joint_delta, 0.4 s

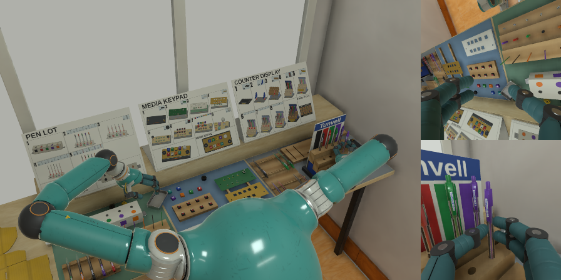R joints 50 104 -103 100 -37 -73 -104, 379 -740 154, 77 -64 0, -64 -77 1, 5, tips 0 -12 145, 12 10 146, -12 10 146. L joints 109 85 -92 117 125 -56 -65, 421 160 235, 1 -50 -86, 34 82 -47, 50, tips 0 34 145, 12 -33 147, -12 -32 146. Torso joints 461. Base. Camera -542 394 1259, 69 -35 -63, -45 -89 0

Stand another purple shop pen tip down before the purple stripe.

R496500499510500489497495t500508496i500493497m500493497 L500500500500500500500501t500500500i500501500m500500500 B500500500
